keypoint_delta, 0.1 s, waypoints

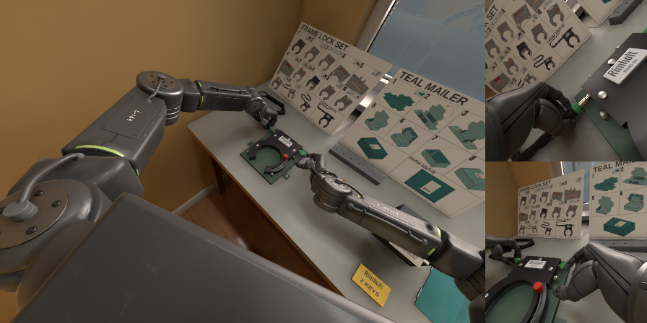R 205 519 337, -48 65 59, 78 2 62, 21, tips 13 16 105, 13 62 105, 6 36 62, -8 34 56, -18 33 50. L 109 564 540, 0 100 1, -82 0 -58, 12, tips 11 -26 104, 19 -52 105, 2 -50 104, -8 -36 47, -18 -35 43. Base. Camera 1368, 0 84 54, 100 0 0

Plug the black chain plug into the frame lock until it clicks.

R501500500496501497503501503t500500500i500500500m500500500r500500500l500499499 L505500495509500506490500492t500472487i499513495m502515492r500501501l501501501 B500500500
